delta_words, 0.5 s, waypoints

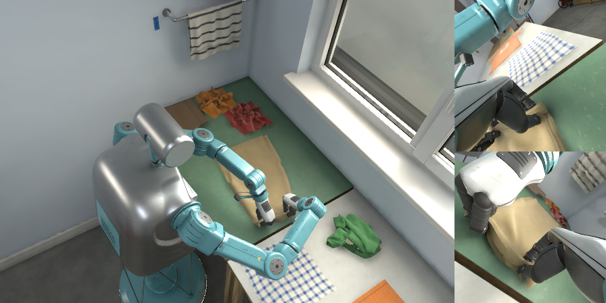R 305 1396 796, -2 100 5, -46 -5 89, 3, tips 18 29 124, 21 48 125, 8 47 125. L 197 1397 734, -3 100 4, -63 -5 77, 2, tips 13 -29 124, 21 -45 124, 3 -46 125. Base. Camera 2218, 3 78 62, 100 -3 0

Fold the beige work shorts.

R left 5 up 42 away 12 tipaway 0 close 3t500530489i497480490m497490495 L left 7 up 42 away 14 tipnear 1 tipright 1 close 2t505472490i498517491m502508495 B500500500
